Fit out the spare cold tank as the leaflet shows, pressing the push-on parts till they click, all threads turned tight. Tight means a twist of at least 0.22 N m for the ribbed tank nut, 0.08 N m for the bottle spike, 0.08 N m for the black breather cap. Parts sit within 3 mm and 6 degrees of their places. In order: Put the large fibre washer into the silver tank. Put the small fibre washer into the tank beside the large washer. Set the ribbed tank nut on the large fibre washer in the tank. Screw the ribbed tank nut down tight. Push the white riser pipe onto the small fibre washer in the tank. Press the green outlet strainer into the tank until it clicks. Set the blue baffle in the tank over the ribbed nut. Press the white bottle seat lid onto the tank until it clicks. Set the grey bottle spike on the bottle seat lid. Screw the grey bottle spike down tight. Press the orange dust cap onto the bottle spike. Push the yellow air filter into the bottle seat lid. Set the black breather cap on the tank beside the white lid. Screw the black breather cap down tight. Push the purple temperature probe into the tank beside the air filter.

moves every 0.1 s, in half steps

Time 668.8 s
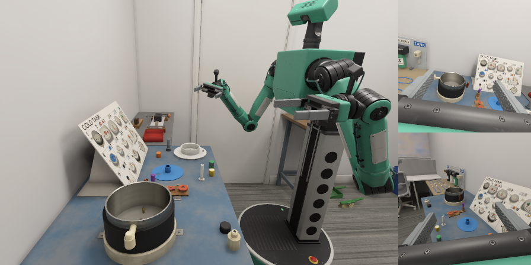C519 R512541527460509409410479537110e593602606 L556528383400507495495498600110e662597417

R502498501 L502498501
R502494501 L502494501
R502482501e500484500 L502482501e500484500
R502468501e502468500 L503468503e500468502
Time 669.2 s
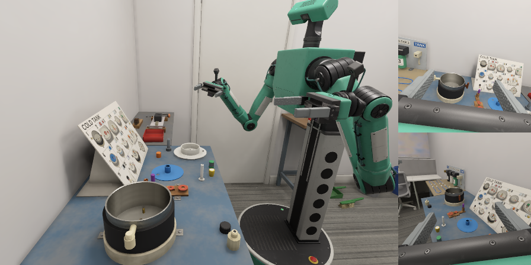C519 R512538527460509409410479537110e593601606 L556526383400507495495498600110e661595416

R503456503e500458500 L503456503e500458500
R503448503e494456500 L503446503e496454491
R500448502e492454500 L502446501e496454491
R500452502e496456501 L502452501e497456495
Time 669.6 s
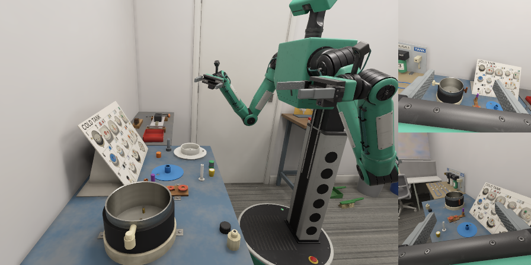C519 R512528527460509409410479537110e592591606 L556515383400507495495498600110e661585415

R502456501e500458500 L502456501e500458500
R503456503e502458500 L502456501e500458500
R503458503e502458500 L502458501e500458500
R502458501e500458500 L503456503e498460500
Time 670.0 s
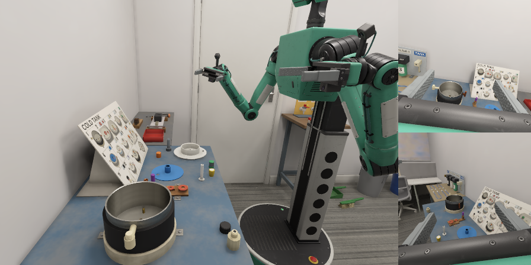C519 R512519527460509409410479537110e592582606 L556506383400507495495498600110e661576415

R502458501e500458500 L503458503e498460500
R502462501e502460500 L502462501e501460504
R502472501e510464499 L502472501e503464514
R502486501 L503486503
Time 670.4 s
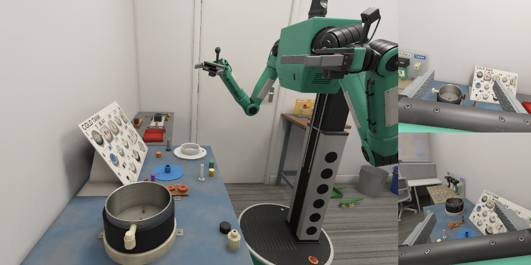C519 R512512527460509409410478537110e593573606 L556499383400507495495498600110e661568416

R503496503
hold
hold
hold
hold
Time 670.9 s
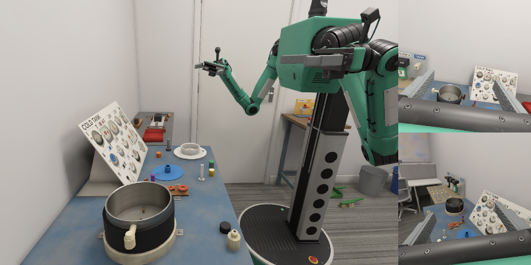C519 R512512527460509409410479537110e593573606 L556499383400507495495498600110e661567417

B506504500
L502496501 B516512500
B527520500
B537527500
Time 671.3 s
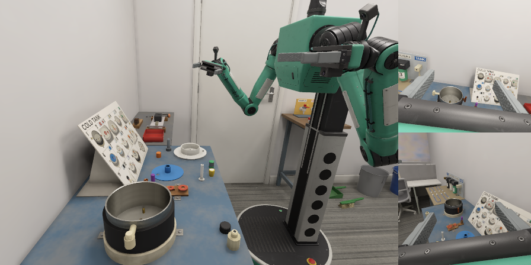C519 R507511524460508409410478538110e587573602 L551498380400507495495498600110e655567412

B544532500
B548535500
B547535500
B543532500
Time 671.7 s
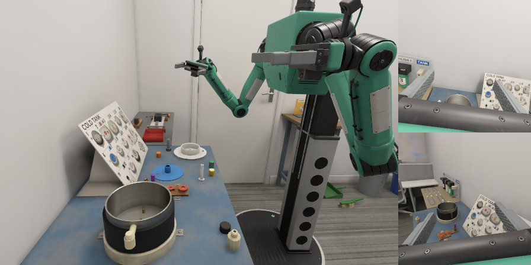C519 R486512507460509409410479537110e568573586 L530499362400507495495498600110e636567396

B537526500
B528520500
B516512500
hold
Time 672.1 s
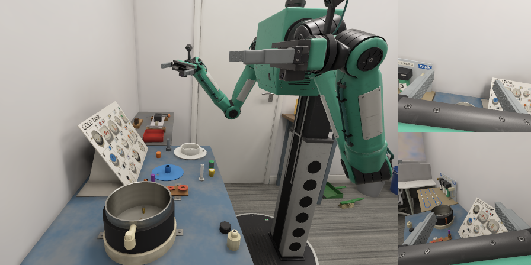C519 R474512497460509409410479537110e556573577 L518499353400507495495498600110e624567387

hold
hold
hold
hold
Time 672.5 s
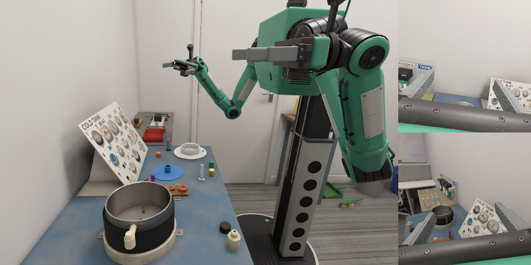C519 R475511498460508409410478538110e556573577 L520498354400507495495498600110e624567387

hold
hold
hold
hold
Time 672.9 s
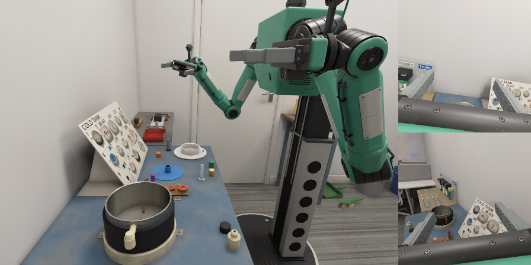C519 R474512497460509409410479537110e556573576 L518499353400507495495498600110e624567387

hold
hold
L497498503502502500500
L492500508504504501500
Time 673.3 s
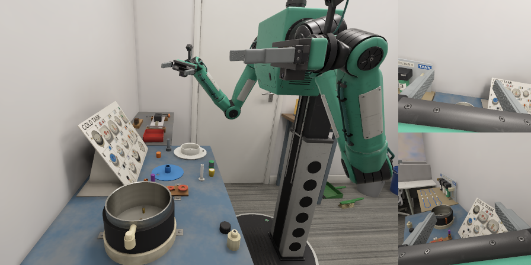C519 R474512497460509409410479537110e556573576 L518499353400507495495498600110e624567386

L485502514509506502500
L476504520513510501500
L466506527516514500500
L459510535520516499500
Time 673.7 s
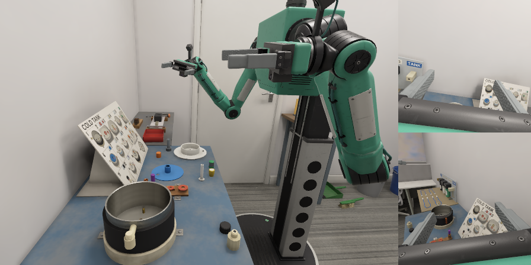C519 R474512497460509409410479537110e556573576 L513500357400507503503488599110e620567385

L453510541522518498500
L446510549526522497500
L441514558530524495500e465496476
L439516567531526492500e463494474
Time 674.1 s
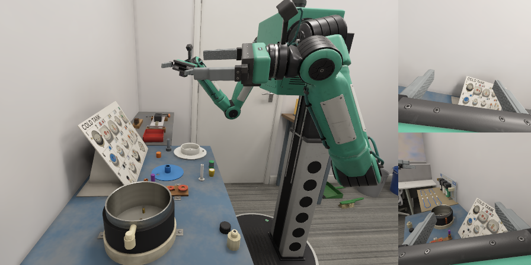C519 R474512497460509409410479538110e556573576 L500504367402507520517468593110e613568381

L436516574532528490500e455494476
L436520582533530485500e450492475
L436524591532530481500e450490474
L438526598533532477500e447488472
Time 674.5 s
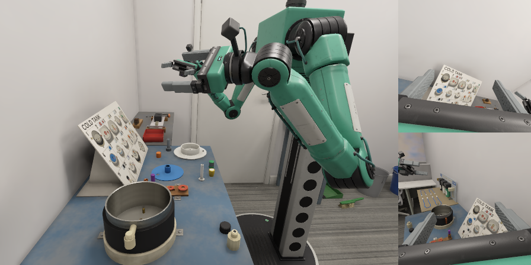C519 R474512497460509409410479538110e556573576 L486509385410509543531444577110e603566376

L444530603534532473500e445484471
L449536608533532469500e443482471
L456542610530532465500e443480471
L462550611527530460500e443476471
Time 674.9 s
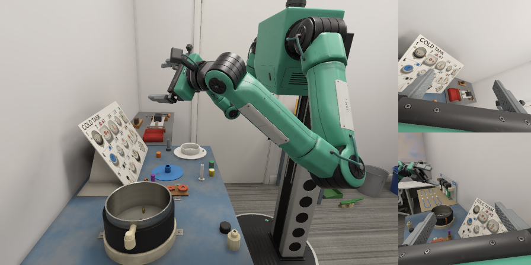C519 R474512497460509409410479538110e556573576 L475516404424514563532423555110e591562370

L472558608524528455500e445472471
L481566604521524451500e445470471
L490574598518522448500e447468472
L498580589513520445500e447464472
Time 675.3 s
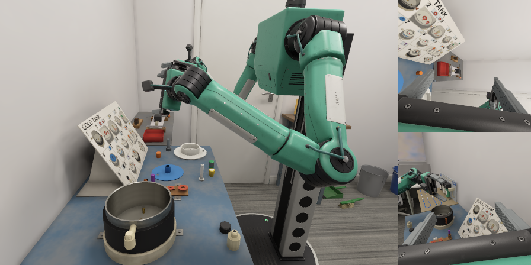C519 R474512497460509409410479538110e556573576 L469530427444524580510407535110e579556364

L506586579505516445500e449460472
L515590568497514447500e450460474
L523592558488514453500e451460477
L531590548477514465500e449460480
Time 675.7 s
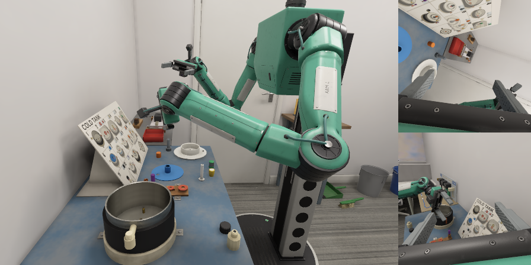C519 R474512497460509409410479538110e556573577 L471552445470542585473410535110e569548359

L538588538466518473500e450458482
L541584525461520483500e449458486
L539578509456520490500e451458488
L540572496453522495500e454458489
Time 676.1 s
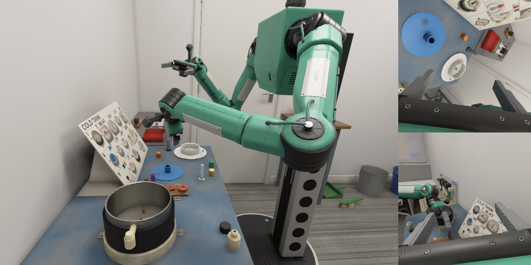C519 R474512497460509409410479538110e556573577 L479571450489568573468428562110e559539355

L536566480452522498500e456458490
L531560469454518497500e461458491
L527552460456516499500e465460492
L524546455459514500500e471462493
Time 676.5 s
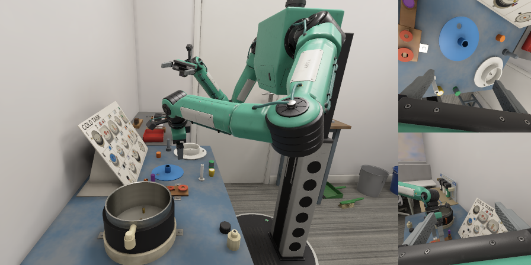C519 R474512497460509409410479538110e556573576 L485584445498587550477451584110e551530352

L521540451463512501500e476466494
L518532448465510501500e478466493
L514526449468508502500e480468495
L512520451471506501500e484472496
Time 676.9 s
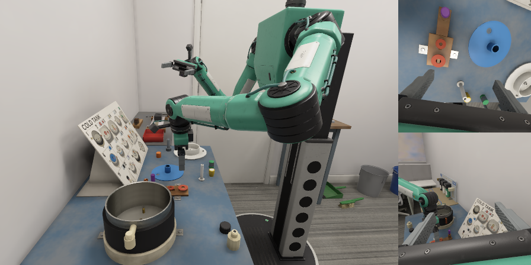C519 R474512497460509409410479537110e556573577 L489593432501598521486479597110e547522350

L511516454475506500500e486476495
L509512461478506502500e487480497
L506508467482504503500e489484499
L504506474486502502500e494488500
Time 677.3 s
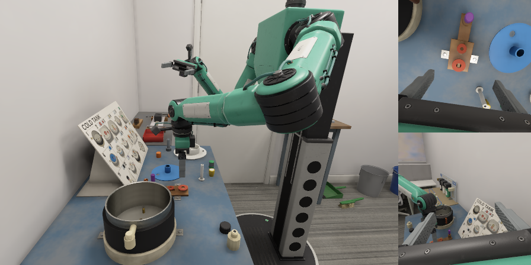C519 R474512497460509409410479537110e556573577 L491596424500600506490494599110e545517349

L503504481490502501500e496492499
L503500489e496496501
Le496498501
hold
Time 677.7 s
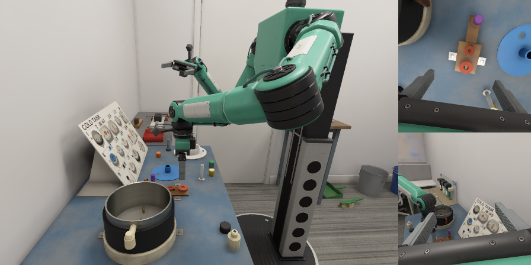C519 R474512497460509409410479537110e556573577 L491597420500600500491500600110e545516349

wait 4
L503496503
hold
hold
hold
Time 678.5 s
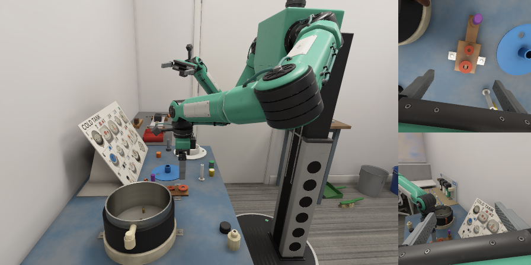C519 R474512497460509409410479537110e556573577 L491597420500600501491499600110e545516349

L504516501498500500460
L505534503498500500460
L505546505500500500460
L505552505500500500477
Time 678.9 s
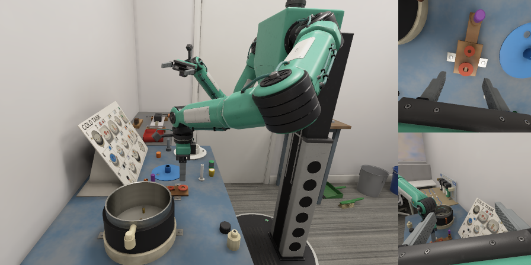C519 R474512497460509409410479537110e556573577 L492603421500600500491500600059e544519350

L505556505
L505552505
L505540503
L503528503
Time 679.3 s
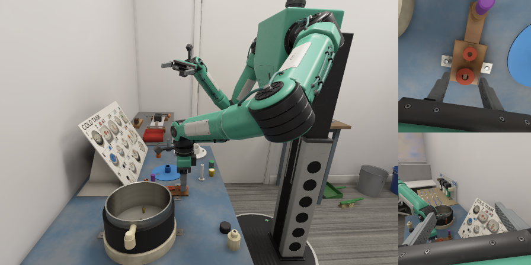C519 R474512497460509409410479537110e556573577 L493615421500600500491500600055e544524353

L502514501
hold
hold
L500498502500500500478
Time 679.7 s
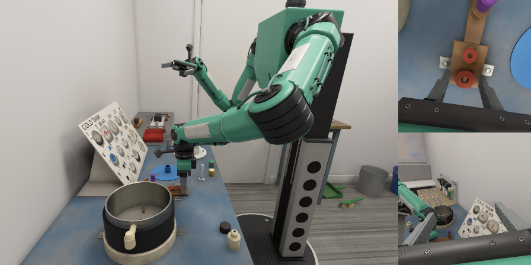C519 R474512497460509409410479537110e556573577 L493617421500600500491500600055e544525354

hold
hold
L502498501
hold
L502498501500500500495
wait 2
L502476500500500502500
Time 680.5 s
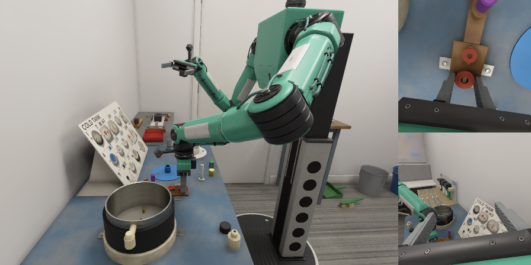C519 R474512497460509409410479537110e556573577 L493617421500600500491500600036e544525354

L500450498499498504500
L490426484498486517500
L479412468500476531500
L468410448500468541500e546452453
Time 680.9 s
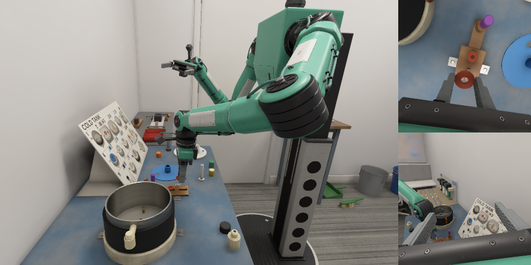C519 R474512497460509409410479537110e556573577 L490603418488599499481499598036e549519347

L460418432498464542500
L456430416499462529500
L453444407503460514500
L450458401505460505500
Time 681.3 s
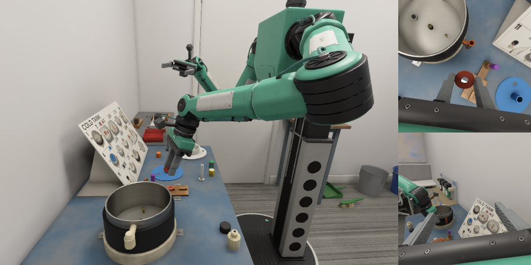C519 R474512497460509409410479537110e556573577 L481587400468594493455492589036e559509339

L451472397506462499500
L458490401510462483500
L465508410517464469500e471494509
L471530425519472462500
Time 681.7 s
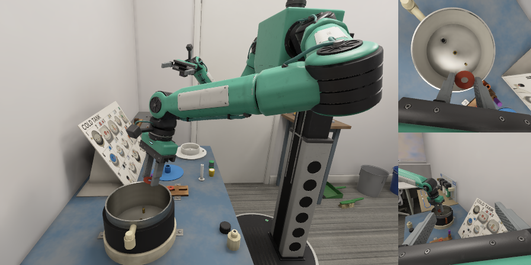C519 R474512497460509409410479537110e556573577 L471585378482598493431492572036e558506338

L477546442518478465500
L487550466511488479500
L497542486502496493500
L503522497
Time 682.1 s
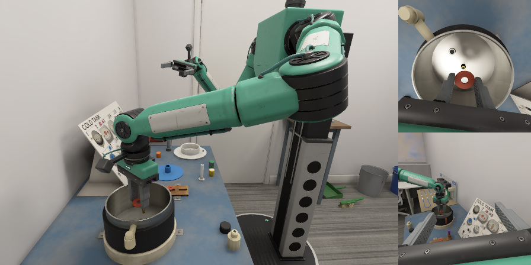C519 R474512497460509409410479537110e556573577 L467596369500600501423499563036e551511343

L504506501
hold
L500498502
hold
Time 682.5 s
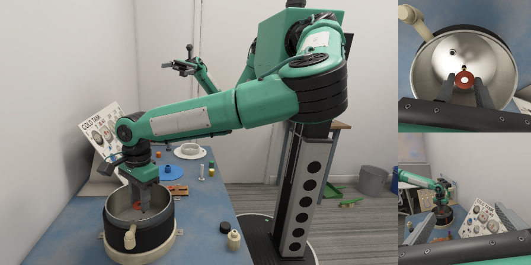C519 R474512497460509409410479537110e556573577 L467597369499600500423499563036e551511343

hold
hold
hold
L500496502
hold
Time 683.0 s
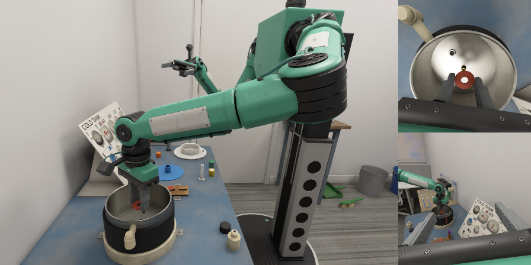C519 R474512497460509409410479537110e556573577 L467597369499600500423499563036e551511343

hold
hold
L504514501
L504532501
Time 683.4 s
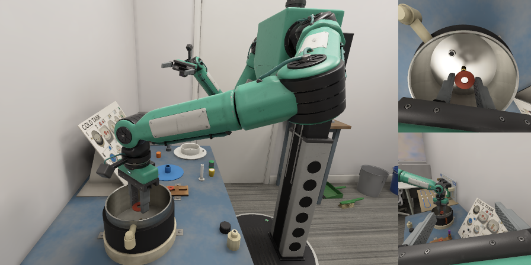C519 R474512497460509409410479537110e556573577 L467598369499600500423499563036e551512343

L504544501
L502544501500500500500
L503536503
L502524501
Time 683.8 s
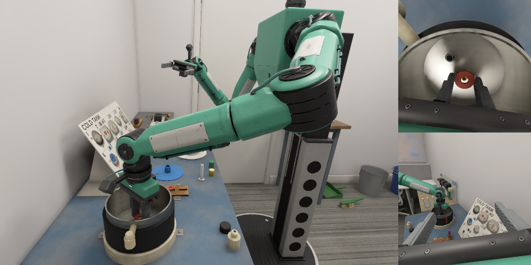C519 R474512497460509409410479537110e556573577 L467608369500600500423500564036e550516346

hold
L502500501
hold
hold
L502502501
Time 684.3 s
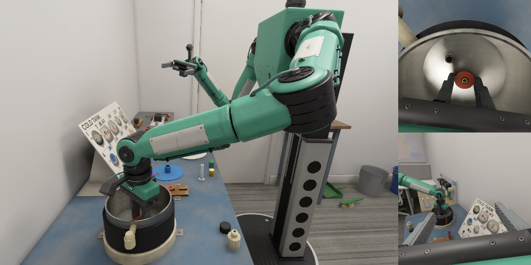C519 R474512497460509409410479537110e556573577 L467609369500600500423499564036e550516346

L502508501
L501510504
L501508504
L502504501
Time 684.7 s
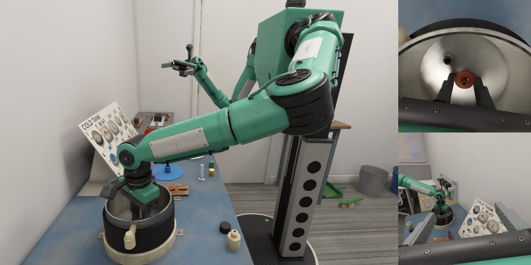C519 R474512497460509409410479537110e556573577 L467612369500600500423500564036e549518347

hold
hold
L502498501500500500510
L502496501
hold
